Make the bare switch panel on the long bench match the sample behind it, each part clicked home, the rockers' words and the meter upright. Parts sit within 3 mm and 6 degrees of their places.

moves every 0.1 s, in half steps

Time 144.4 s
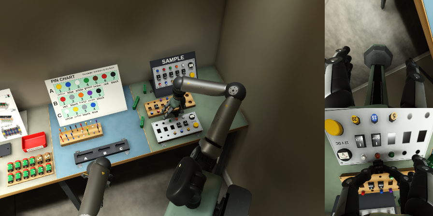C553 R521861511495600499405495469014t500483644i523580644m500515646r477580644e587768474 L429858392501600499538500592126t500576645i523426647m500426647r477426647e435767320

R475498410
R478506423i500498501r500498501
R484514443
R491520467
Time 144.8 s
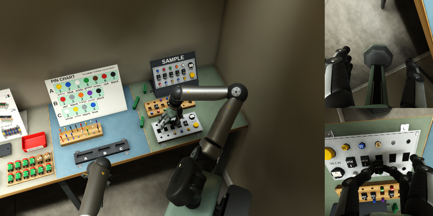C553 R516863496495600499405495468014t500483644i523578645m500515646r477578645e589769474 L429858392501600499538500592126t500576645i523426647m500426647r477426647e435767320

R497522485
R501514494
R501504496
hold
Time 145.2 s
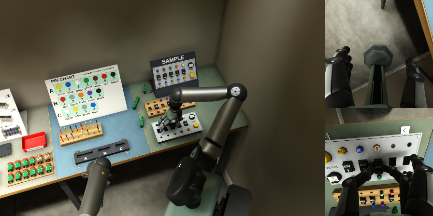C553 R516866495495600498405495469014t500483644i523578645m500515646r477577645e589771475 L429858392501600499538500592126t500576645i523426647m500426647r477426647e435767320

hold
R500500498
R500504498
R500506498
R500508498
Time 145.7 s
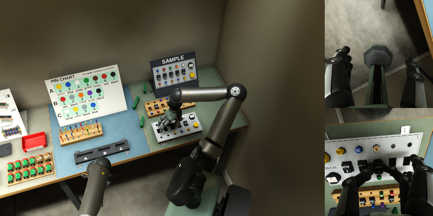C553 R516867495495600498405495468014t500483644i523578645m500515646r477577645e588771476 L429858392501600499538500592126t500576645i523426647m500426647r477426647e435767320

R502510498500500498500
R503514497
R500516498
R500512498
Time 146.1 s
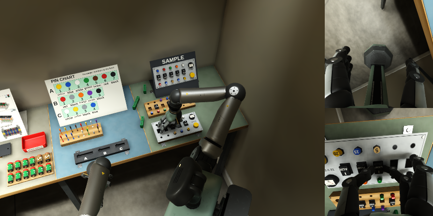C553 R516870495496600498405495468014t500483644i523578645m500514646r477577645e587773477 L429858392501600499538500592126t500576645i523426647m500426647r477426647e435767320

hold
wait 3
Rt500508498m500488496
Rt500501500m500499500
Rt500499500m500501500
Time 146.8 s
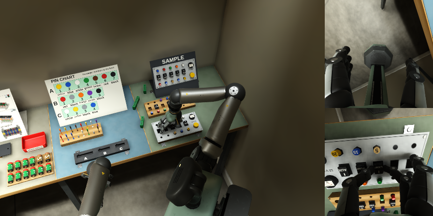C553 R516871495496600498405495469017t500481645i523578645m500516646r477577645e587773478 L429858392501600499538500592126t500576645i523426647m500426647r477426647e435767320

hold
Rt500499500
Rt500499500m500501500
Rt500497500m500502500
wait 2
Rt500498500
Rt500498500
hold
R500488498t500498500
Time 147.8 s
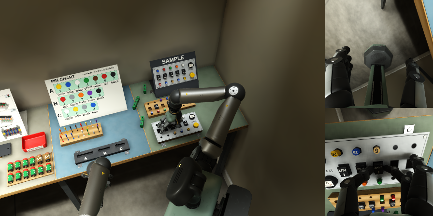C553 R516871495496600498405495468022t500479644i523578645m500518646r477577645e587773478 L429858392501600499538500592126t500576645i523426647m500426647r477426647e435767320

R497468495
R487468493t500499500i500507497m500501500r500507496
R472488488t500501500i500516491r500514492
R472508489i500518489m500502500r500519488
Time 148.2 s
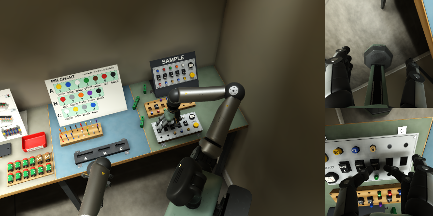C553 R513866494496600498405495468024t500478644i523585642m500519646r477583642e585772478 L429858392501600499538500592126t500576645i523426647m500426647r477426647e435767320

R485518495i500513491r500516490
R498522498t500500501i500510492r500511492
R501530496500500502500i500506495
R501532496t500498502
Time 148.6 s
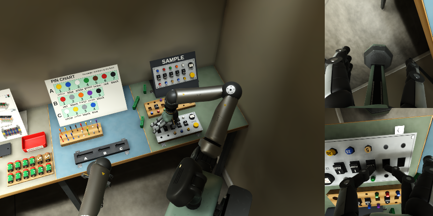C553 R511868494496600500405497469022t500480643i523599632m500520646r477599633e583773480 L429858392500600500538500592126t500576645i523426647m500426647r477426647e435767320

R499532496t500497503r500504496
Rr500504496
R497530495t500495504
Rt500495505
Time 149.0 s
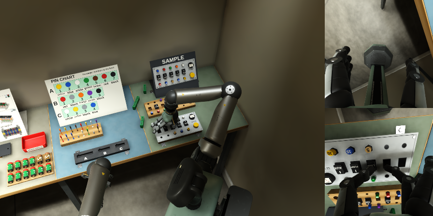C553 R511868494498600500405498469022t500481642i523601631m500520646r477597634e582773480 L429858392501600500538500592126t500576645i523426647m500426647r477426647e435767321

R498514498t500497503i500502498m500498500r500505495
R500486500t500497502i500502499m500497499
R506474526t500503499i500498502m500489496r500503497
R520474566t500511496i500494505m500481493r500499500e507486487
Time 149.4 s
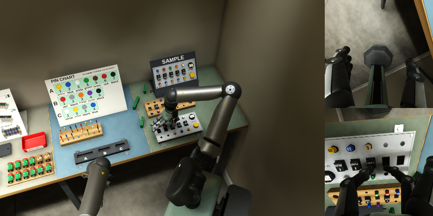C553 R511866497497600499405496469019t500479644i523602630m500516645r477597634e583772479 L428859392501600499538500592126t500576645i523426647m500426647r477426647e435767320

R529486591t500514495i500494505m500479491r500497503e495488497
R531496599502500500500t500497501i500503498m500507503r500507494
R530500601503500497500t500493503m500516506r500506495
R530502603m500515506r500506495
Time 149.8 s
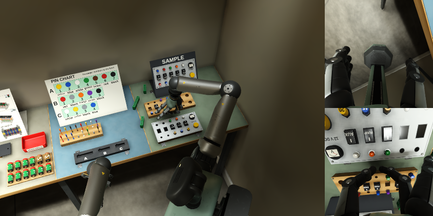C553 R518864518497600499405496469010t500484643i523601631m500512644r477599632e581770479 L429858392501600499538500592126t500576645i523426647m500426647r477426647e435767320

R531500599503500497500t500496502r500503497
R533500600503500497500
R530500601503500497500r500501499
R528500601r500504496
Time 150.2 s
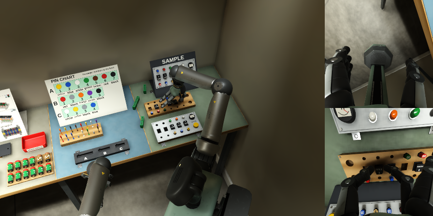C553 R524865540499600499405499469021t500480645i523602630m500518647r477599632e571771484 L429858392501600499538500592126t500576645i523426647m500426647r477426647e435767320

R525508590502500498500r500504496
R520522566
R513530542
R508530518
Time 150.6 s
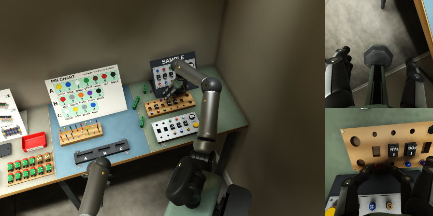C553 R529870556500600499405500469021t500480645i523602630m500518647r477600632e561776489 L429858392501600499538500592126t500576645i523426647m500426647r477426647e435767320

R502520502
R501506496
hold
R501498496
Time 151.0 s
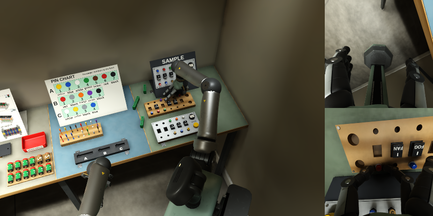C553 R529873557500600500405500469021t500480645i523602630m500518647r477600632e562778490 L429858392501600499538500592126t500576645i523426647m500426647r477426647e435767320

hold
Rt500503500m500497500r500503497
Rt500505500m500495500
R501498496m500495500
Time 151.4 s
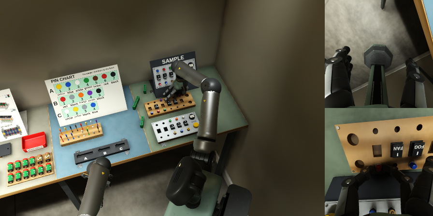C553 R529873557500600500405500469017t500482645i523602630m500516647r477599632e562778490 L429858392501600499538500592126t500576645i523426647m500426647r477426647e435767320

Rt500505500m500495500
Rt500503500m500498500
Rt500505498i500499501m500491496r500502498
R501496496t500511495i500496504m500482492r500499500
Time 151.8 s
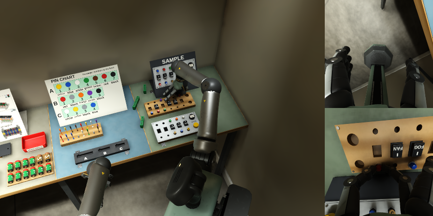C553 R529873557500600500405500469011t500485645i523602630m500513647r477599633e562778490 L429858392501600499538500592126t500576645i523426647m500426647r477426647e435767320

Rt500515493i500494505m500477488r500496503
R503484497i500493505m500478489r500495504
R503464497t500515494i500494505m500477489r500496503
R495448485i500493505
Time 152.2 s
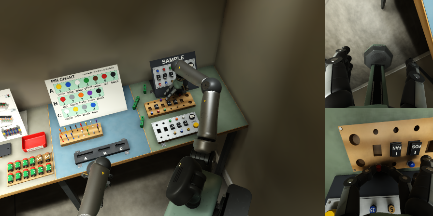C553 R529869557500600500405500469008t500486644i523595635m500512646r477592638e561776489 L429858392501600499538500592126t500576645i523426647m500426647r477426647e435767320

R486444464i500493504r500498501
R475456439i500494504e514464474
R463478418i500493504r500498501
R458492404i500493504r500496503
